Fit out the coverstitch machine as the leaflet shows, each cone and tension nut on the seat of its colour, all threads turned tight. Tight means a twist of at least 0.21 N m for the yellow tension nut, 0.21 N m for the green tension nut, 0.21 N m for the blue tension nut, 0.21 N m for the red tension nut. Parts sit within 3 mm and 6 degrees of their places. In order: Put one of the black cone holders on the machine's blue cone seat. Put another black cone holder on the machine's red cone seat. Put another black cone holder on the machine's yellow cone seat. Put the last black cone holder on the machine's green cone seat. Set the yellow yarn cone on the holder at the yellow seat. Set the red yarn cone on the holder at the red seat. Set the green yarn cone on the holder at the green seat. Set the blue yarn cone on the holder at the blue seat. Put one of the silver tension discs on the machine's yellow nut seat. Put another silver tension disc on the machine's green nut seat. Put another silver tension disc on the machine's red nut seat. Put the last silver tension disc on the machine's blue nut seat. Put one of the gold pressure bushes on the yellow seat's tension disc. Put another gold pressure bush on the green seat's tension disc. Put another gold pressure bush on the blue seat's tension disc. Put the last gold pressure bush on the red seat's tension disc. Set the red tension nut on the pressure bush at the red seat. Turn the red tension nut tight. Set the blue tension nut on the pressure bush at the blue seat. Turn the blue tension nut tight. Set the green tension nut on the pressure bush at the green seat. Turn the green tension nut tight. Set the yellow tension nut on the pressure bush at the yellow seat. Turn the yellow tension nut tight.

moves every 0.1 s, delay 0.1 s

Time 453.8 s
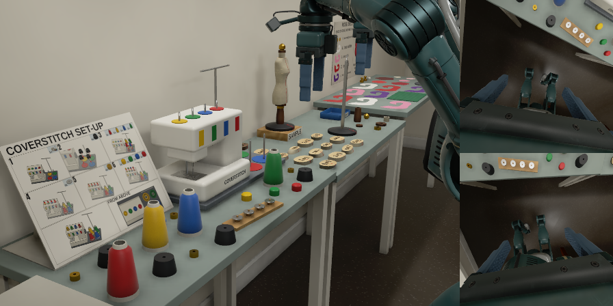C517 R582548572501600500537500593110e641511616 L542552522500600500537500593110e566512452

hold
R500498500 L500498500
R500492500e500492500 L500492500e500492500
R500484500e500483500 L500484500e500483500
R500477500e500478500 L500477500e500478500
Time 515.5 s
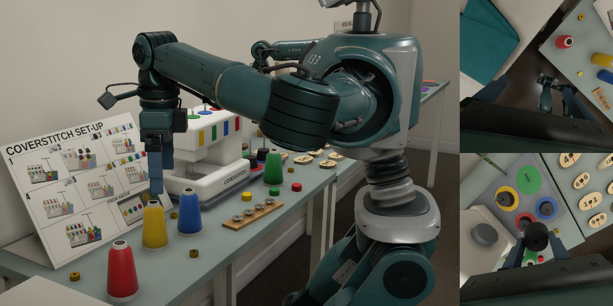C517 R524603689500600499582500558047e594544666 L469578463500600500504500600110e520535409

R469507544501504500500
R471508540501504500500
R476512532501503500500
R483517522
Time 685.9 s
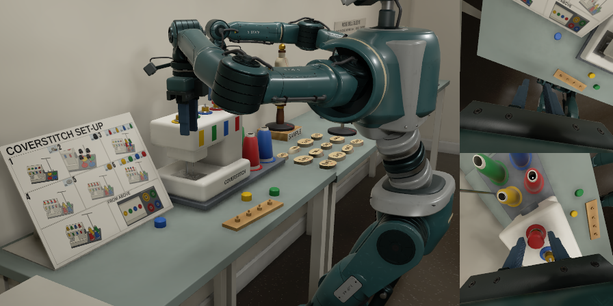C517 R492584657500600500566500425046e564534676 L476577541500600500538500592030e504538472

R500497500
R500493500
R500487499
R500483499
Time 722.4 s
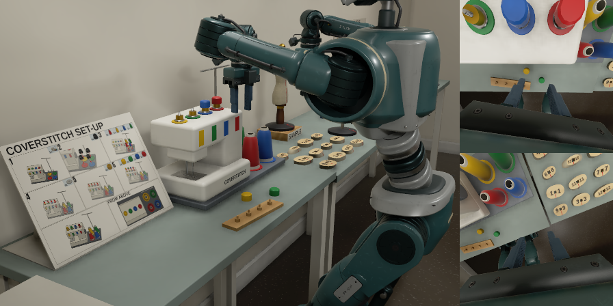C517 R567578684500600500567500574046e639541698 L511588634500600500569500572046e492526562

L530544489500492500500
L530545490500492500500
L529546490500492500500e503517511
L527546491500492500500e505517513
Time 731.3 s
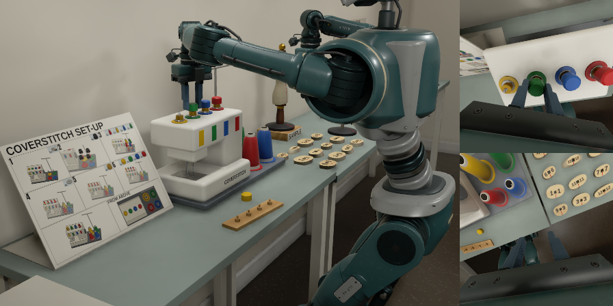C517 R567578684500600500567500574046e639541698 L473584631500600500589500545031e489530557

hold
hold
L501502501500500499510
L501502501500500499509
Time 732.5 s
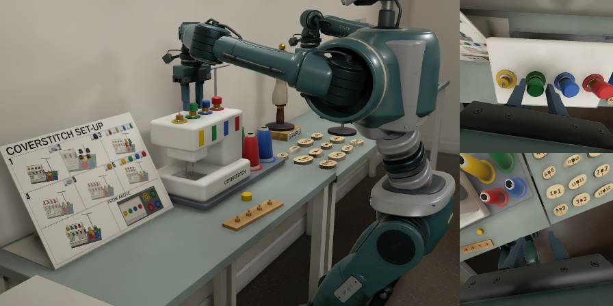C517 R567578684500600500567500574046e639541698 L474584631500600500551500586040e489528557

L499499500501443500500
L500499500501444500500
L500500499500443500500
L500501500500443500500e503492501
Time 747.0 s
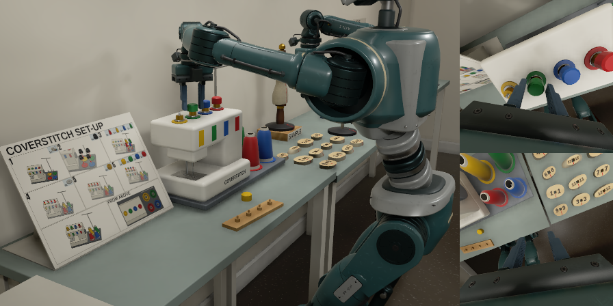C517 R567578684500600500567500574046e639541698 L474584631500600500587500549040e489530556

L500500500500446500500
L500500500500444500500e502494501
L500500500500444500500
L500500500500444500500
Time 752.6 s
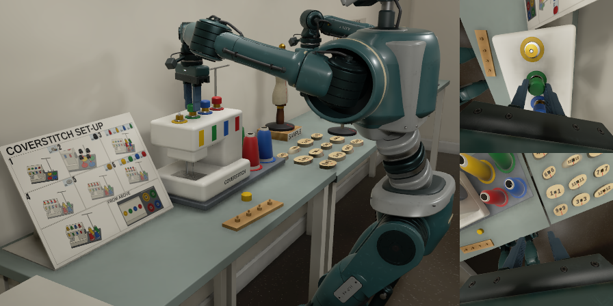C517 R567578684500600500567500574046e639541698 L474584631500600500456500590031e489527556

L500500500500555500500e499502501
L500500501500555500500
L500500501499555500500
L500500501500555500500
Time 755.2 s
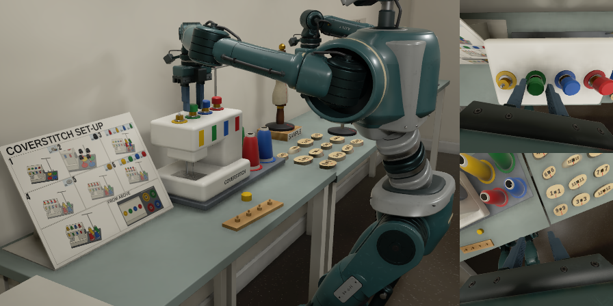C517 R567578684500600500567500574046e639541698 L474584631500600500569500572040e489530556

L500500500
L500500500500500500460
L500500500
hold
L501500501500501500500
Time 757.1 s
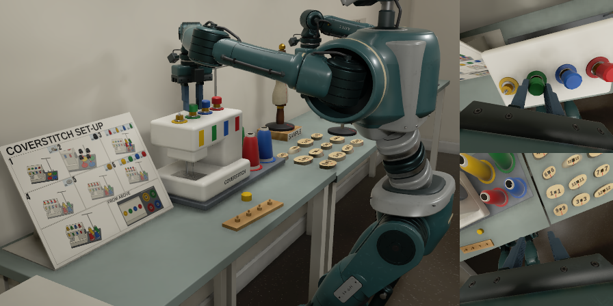C517 R567578684500600500567500574046e639541698 L474584630500600500585500553031e489530556

hold
hold
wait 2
L500498500
L500495500
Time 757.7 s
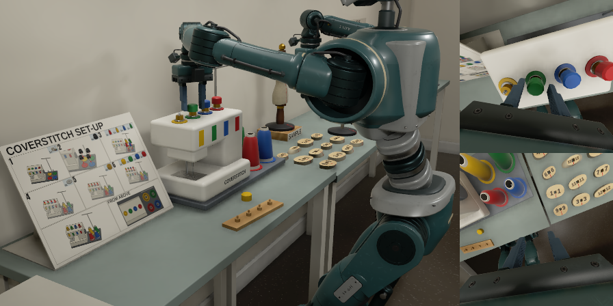C517 R567578684500600500567500574046e639541698 L474584631500600500586500551046e489530557

L500490500
L500485500
L500484500
L500487500
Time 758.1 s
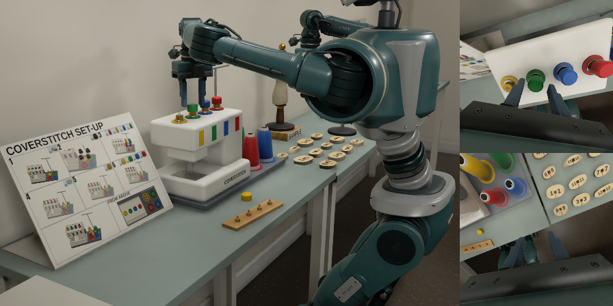C517 R567578684500600500567500574046e639541698 L474579631500600500586500551046e489528557

L500492500
hold
hold
hold
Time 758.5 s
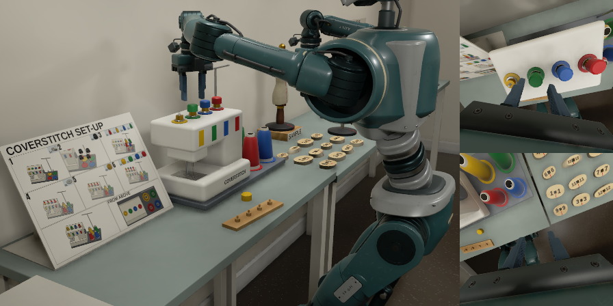C517 R567578684500600500567500574046e639541698 L474577631500600500586500551046e490527557

hold
hold
L499501500
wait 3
L502494498
L506490496500499500500
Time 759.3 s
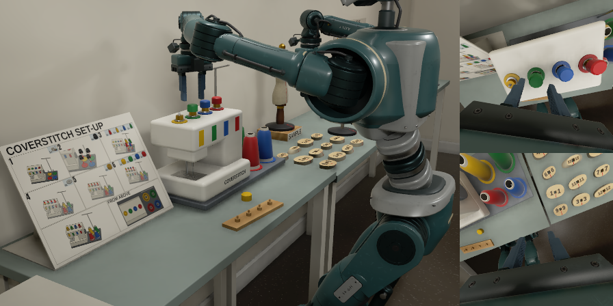C517 R567578684500600500567500574046e639541698 L474577631500600500586500551046e490527557

L517492489500494500500
L529499483500489500500
L538511482500486500500e494494477
L541522485500486500500
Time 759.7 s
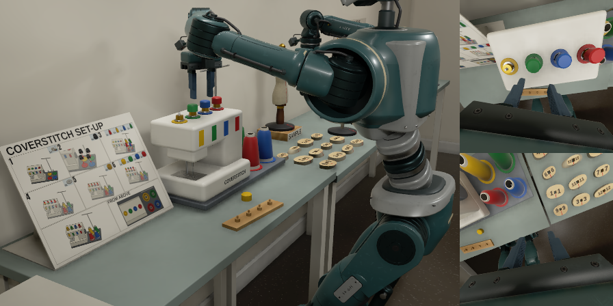C517 R567578684500600500567500574046e639541698 L485576625499600500578500562046e488524549

L542530488500486499500
L541535490500486499500
L539536491499487499500
L539538492499487500500
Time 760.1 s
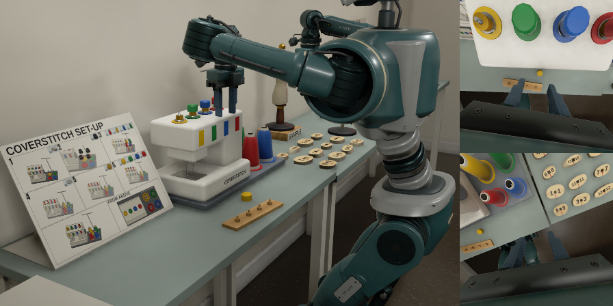C517 R567578684500600500567500574046e639541698 L502589620500600500565500576046e486527547

L534540493500488500500
L528545494500490500500
L517549496
L507552499
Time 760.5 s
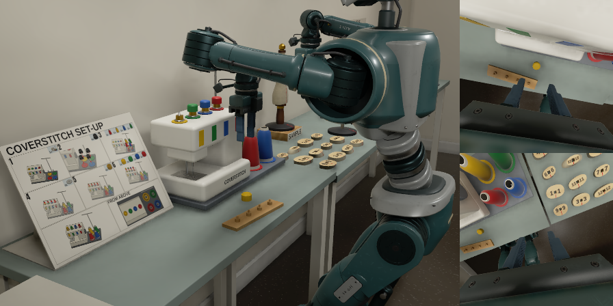C517 R567578684500600500567500574046e639541698 L514608618499600500554500584046e485535550

L501554500500500499500e500526509
L500554500
L500550500
L500545500
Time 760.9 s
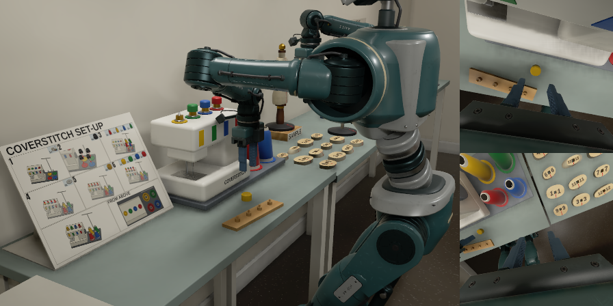C517 R567578684500600500567500574046e639541698 L514628618500600500554500584046e486543553

L499532500
L499521500
L499509500
hold
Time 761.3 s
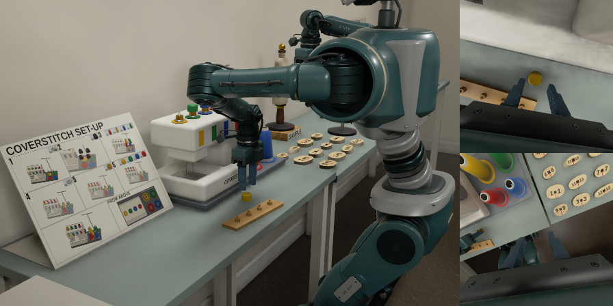C517 R567578684500600500567500574046e639541698 L514640618500600500554500584046e487552555

hold
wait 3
L500499500
hold
hold
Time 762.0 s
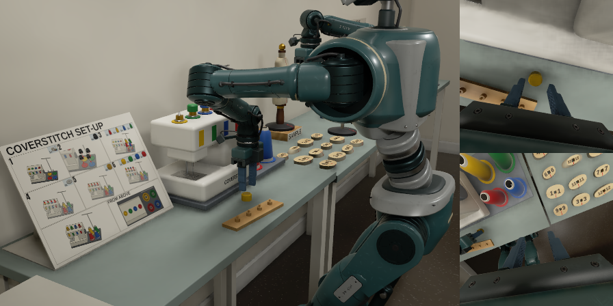C517 R567578684500600500567500574046e639541698 L514640618500600500554500584046e487552555

hold
L499504500500500500495
L499508500
L499514499
L498518499
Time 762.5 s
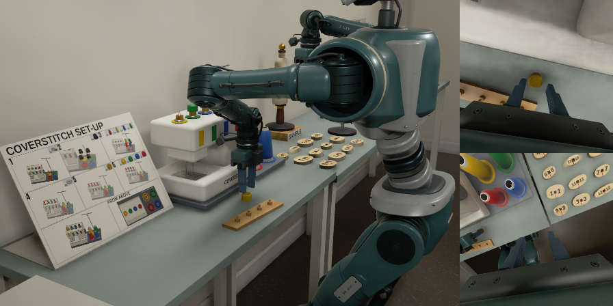C517 R567578684500600500567500574046e639541698 L514642618500600500554500584041e487553555

L499516500
L500511501
L500505500
hold
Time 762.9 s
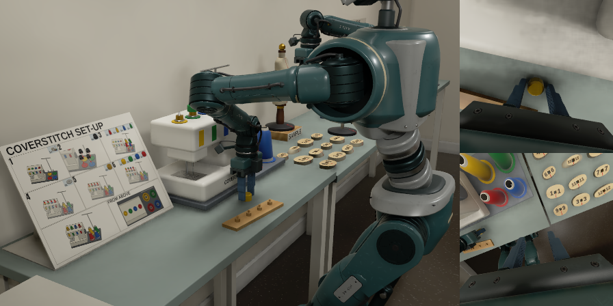C517 R567578684500600500567500574046e639541698 L513648618500600500554500584041e488557556

hold
L500500500500500500460
hold
hold
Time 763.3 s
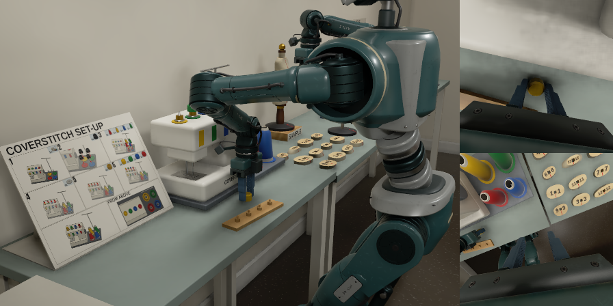C517 R567578684500600500567500574046e639541698 L513648618500600500554500584031e488557556

hold
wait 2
L500494500
L500486500
L500472500
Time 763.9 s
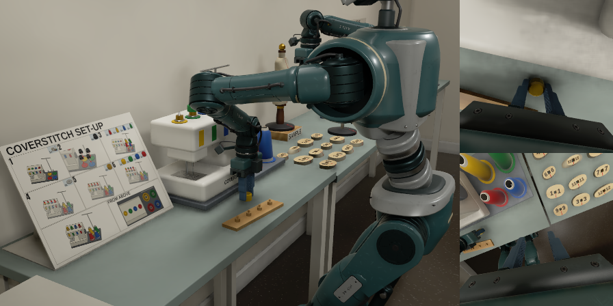C517 R567578684500600500567500574046e639541698 L513647618500600500554500584031e487556556

L500460500
L501451500
L501447500
L500446500e498468492
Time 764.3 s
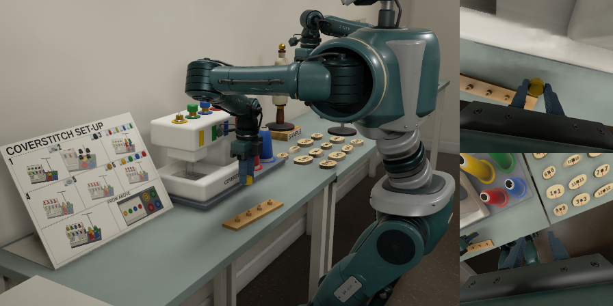C517 R567578684500600500567500574046e639541698 L514629618500600500554500584031e485545552

L500446500e500468493
L501446500e501469492
L499447500500499500500
L494452500500496500500
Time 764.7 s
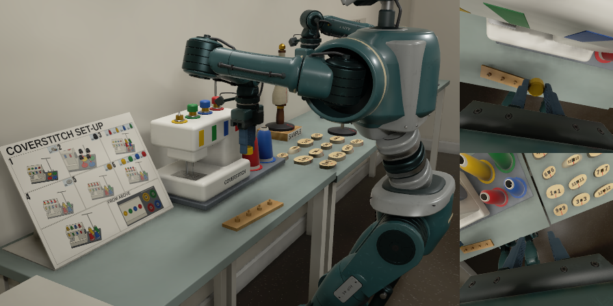C517 R567578684500600500567500574046e639541698 L513606618500600500554500584031e486532549

L489459500500493500500
L484471500500487500500
L481480501500483500500
L480487500500481500500
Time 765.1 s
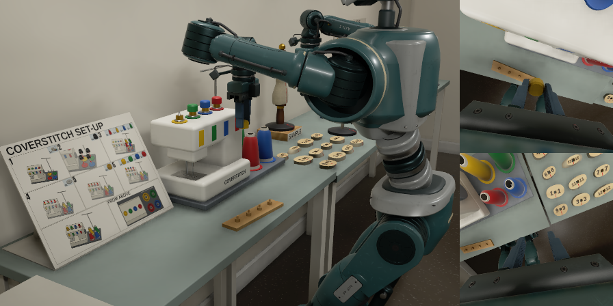C517 R567578684500600500567500574046e639541698 L508591617500600500541500591031e486526545

L478489500500481500500
L477490500500481501500
L477490500500481501500
L477490500500481500500
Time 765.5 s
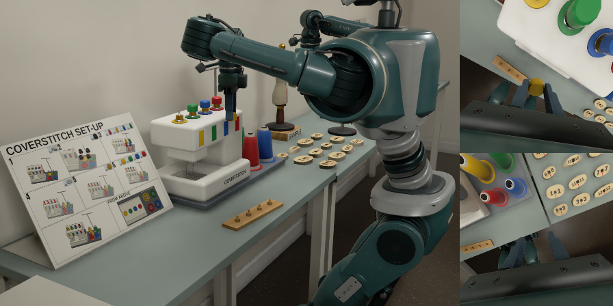C517 R567578684500600500567500574046e639541698 L499586617500600500515500599031e486524543

L477490500500481500500e502492497
L477490500500481500500e502493498
L477490500500481501500
L478491500500481501500
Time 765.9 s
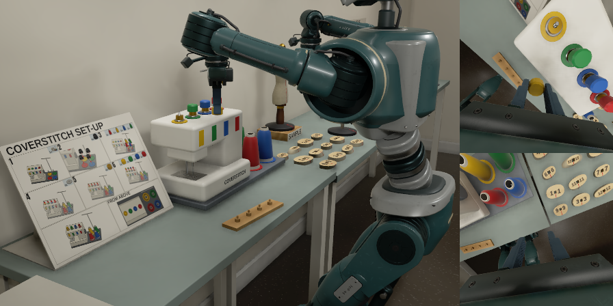C517 R567578684500600500567500574046e639541698 L489582617500600500487500599031e486522542

L479491500500480500500
L479491500500480500500
L477490500500481501500
L475489500500481501500
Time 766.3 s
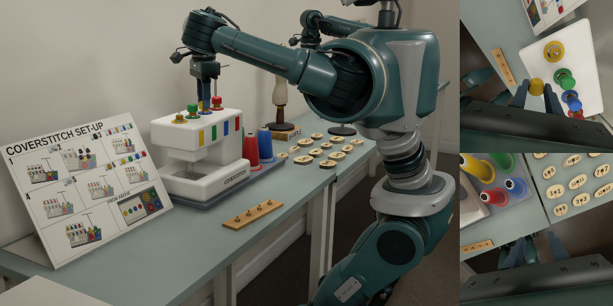C517 R567578684500600500567500574046e639541698 L480578617500600500459500591031e487521542

L475488500501481500500
L477490500501482500500
L479493500500482501500
L483500500500485501500
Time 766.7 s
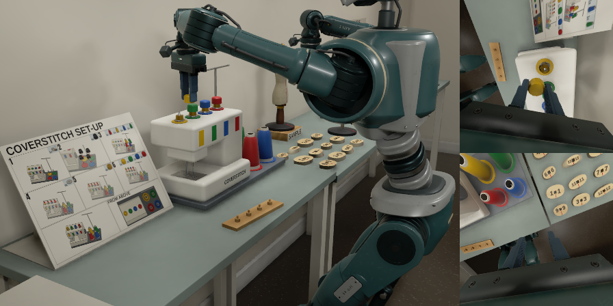C517 R567578684500600500567500574046e639541698 L470574617500600500435500576031e487520544

L487508500500490500500
L492513500
L497514500
L500509500
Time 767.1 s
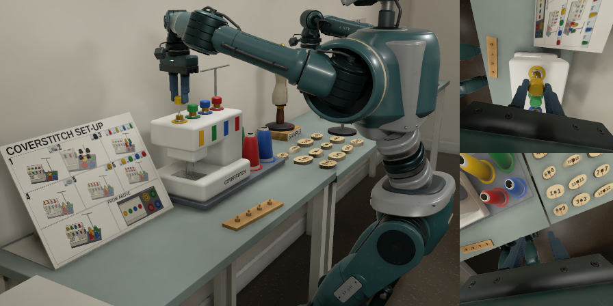C517 R567578684500600500567500574046e639541698 L465577617500600500426500568031e487523545

hold
hold
L500502500
L499504500
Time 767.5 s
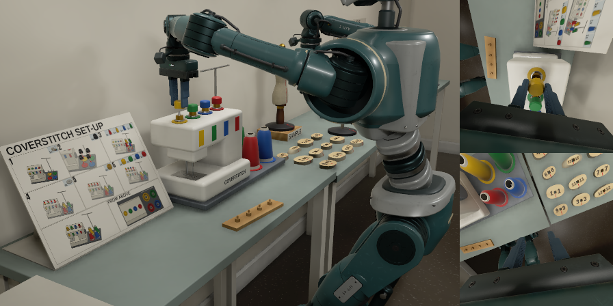C517 R567578684500600500567500574046e639541698 L465579617500600500427500568031e487523545

L499505500
L499505499
L500506499
L500506499
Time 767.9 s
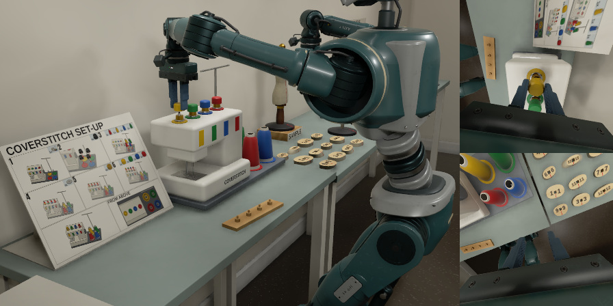C517 R567578684500600500567500574046e639541698 L465581617500600500427500568031e486524544

L500506499
L499507500
L499508500
L499509500
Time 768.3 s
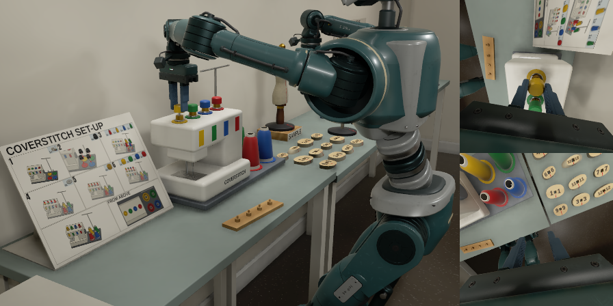C517 R567578684500600500567500574046e639541698 L465581617500600501427499568031e486524544

L500510500
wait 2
L500505500
L500499500
L500494500
L500490500e503491500
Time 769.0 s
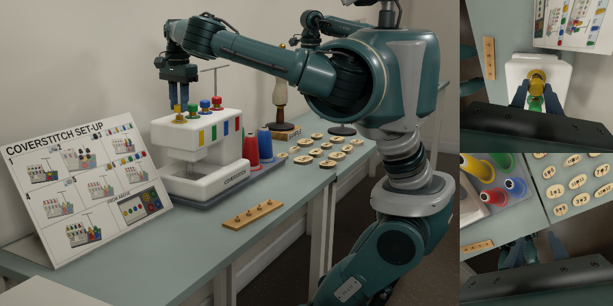C517 R567578684500600500567500574046e639541698 L465581617500600500427500568031e486524544

L500492500e502493501
L500496500
hold
hold
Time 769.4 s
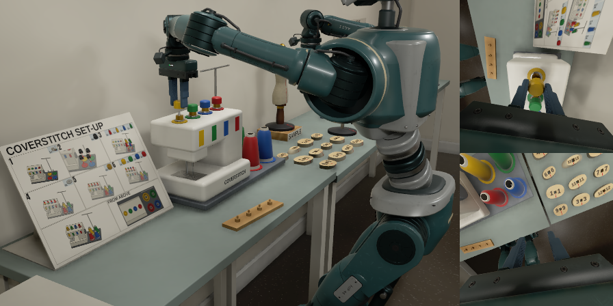C517 R567578684500600500567500574046e639541698 L465579617500600500427500568031e487522544

L500502500
L500504500
L500505500
L500504500
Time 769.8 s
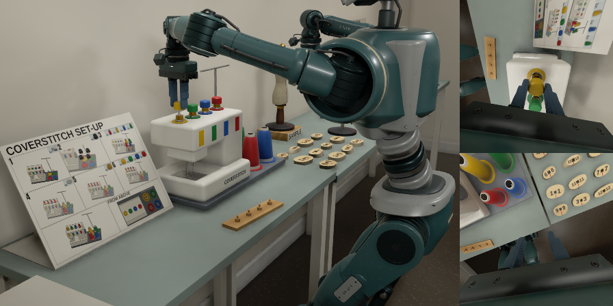C517 R567578684500600500567500574046e639541698 L465580617500600500427500568031e487523544

L500505500
L499506499
L499507499
L500506500
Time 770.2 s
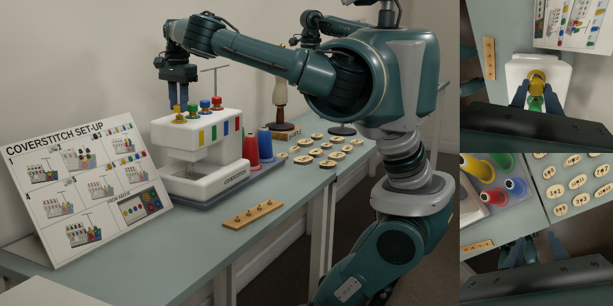C517 R567578684500600500567500574046e639541698 L464582617500600500427500568031e486524544

L500505501
L500503501
L500502501
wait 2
L500502501500521500500
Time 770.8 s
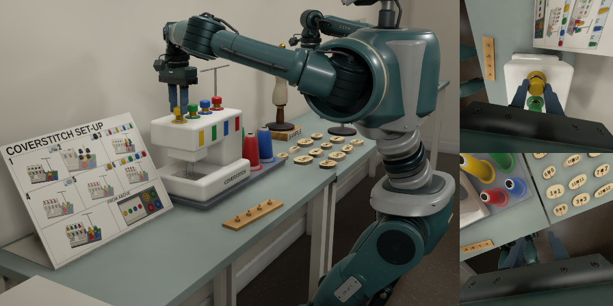C517 R567578684500600500567500574046e639541698 L465583617500600500427500568031e486524544

L500502501500542500500
L500502501500552500500
L500502501500554500500
L500502501500554500500e499504501
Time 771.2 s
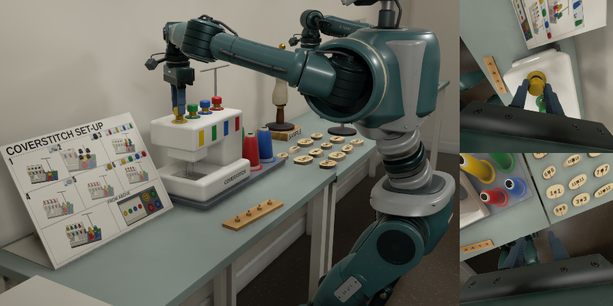C517 R567578684500600500567500574046e639541698 L465583617500600500474500597031e485527544

L500502501500555500500
L500502501500554500500
L500502501500554500500
L500502501500554500500e499504500
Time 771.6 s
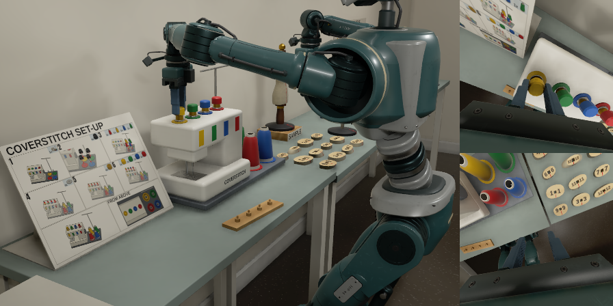C517 R567578684500600500567500574046e639541698 L465583617500600500549500587031e485529544

L500502501500551500500
L500502501500532500500
L500502500500513500500
hold
